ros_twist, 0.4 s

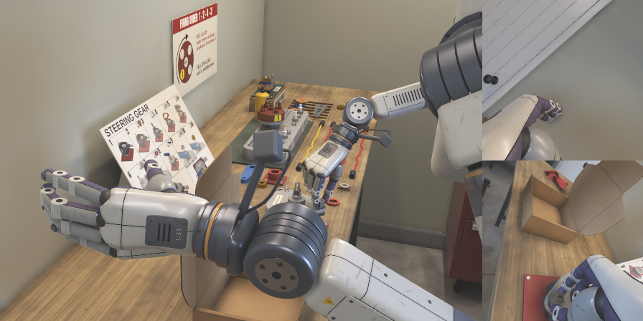R 427 -260 109, 7 1 -100, 31 95 3, 5, tips 16 33 123, 15 62 126, 7 44 68, -10 40 60, -21 39 55. L 399 467 458, 91 -40 3, -40 -91 -9, 96, tips 15 12 123, 21 -106 124, 4 -106 125, -13 -107 122, -28 -104 102. Base. Camera -19 886 725, 46 -79 -39, -86 -51 2

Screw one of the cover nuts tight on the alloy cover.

right_twist: {linear: {x: 0.000, y: 0.002, z: 0.001}, angular: {x: 0.09, y: 0.03, z: -1.23}}
right_gripper: {position: 0.000}
right_thumb: {thumb_x: 0.000, thumb_y: 0.000, thumb_z: 0.000}
right_index: {index_x: 0.000, index_y: 0.000, index_z: 0.000}
right_middle: {middle_x: 0.000, middle_y: 0.000, middle_z: -0.008}
right_ring: {ring_x: 0.000, ring_y: 0.002, ring_z: -0.006}
right_little: {little_x: 0.000, little_y: 0.001, little_z: -0.005}
left_twist: {linear: {x: 0.000, y: 0.000, z: 0.000}, angular: {x: 0.00, y: 0.00, z: 0.00}}
left_gripper: {position: 0.096}
left_thumb: {thumb_x: 0.000, thumb_y: 0.000, thumb_z: 0.000}
left_index: {index_x: 0.000, index_y: 0.000, index_z: 0.000}
left_middle: {middle_x: 0.000, middle_y: 0.000, middle_z: 0.000}
left_ring: {ring_x: 0.000, ring_y: 0.000, ring_z: 0.000}
left_little: {little_x: 0.000, little_y: 0.000, little_z: 0.000}
cmd_vel: {linear: {x: 0.000, y: 0.000}, angular: {z: 0.000}}
